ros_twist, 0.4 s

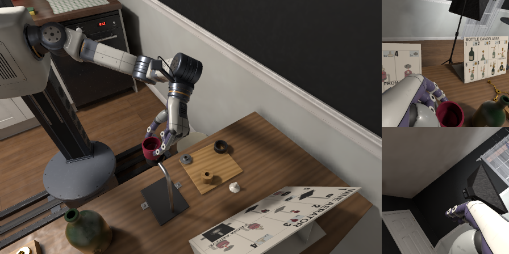R 469 90 612, 35 94 5, 84 -33 43, 96, tips 15 -12 123, 21 106 124, 4 106 125, -13 107 122, -28 104 102. L 591 478 311, 10 -70 -71, -98 -20 6, 29, tips 15 -15 124, 16 -73 126, 6 -45 63, -10 -43 56, -22 -42 51. Camera 962 463 780, -64 21 -74, 29 96 2

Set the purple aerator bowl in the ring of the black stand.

right_twist: {linear: {x: 0.000, y: 0.000, z: 0.000}, angular: {x: 0.00, y: 0.00, z: 0.00}}
right_gripper: {position: 0.096}
right_thumb: {thumb_x: 0.000, thumb_y: 0.000, thumb_z: 0.000}
right_index: {index_x: 0.000, index_y: 0.000, index_z: 0.000}
right_middle: {middle_x: 0.000, middle_y: 0.000, middle_z: 0.000}
right_ring: {ring_x: 0.000, ring_y: 0.000, ring_z: 0.000}
right_little: {little_x: 0.000, little_y: 0.000, little_z: 0.000}
left_twist: {linear: {x: -0.001, y: 0.003, z: -0.007}, angular: {x: -0.01, y: -0.01, z: 0.24}}
left_gripper: {position: 0.014}
left_thumb: {thumb_x: 0.000, thumb_y: 0.000, thumb_z: 0.000}
left_index: {index_x: 0.000, index_y: 0.000, index_z: 0.000}
left_middle: {middle_x: 0.000, middle_y: 0.000, middle_z: 0.000}
left_ring: {ring_x: 0.000, ring_y: 0.000, ring_z: 0.000}
left_little: {little_x: 0.000, little_y: 0.000, little_z: 0.000}
